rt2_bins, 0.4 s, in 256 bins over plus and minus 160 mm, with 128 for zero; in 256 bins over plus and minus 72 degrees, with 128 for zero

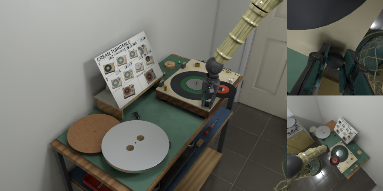R 633 -21 126, 1 2 -100, -93 -37 -1, 27. Base. Camera -3 988 1042, 60 -52 -60, -66 -75 -1

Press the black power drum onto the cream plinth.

0 128 129 124 128 128 128 255 128 128 128
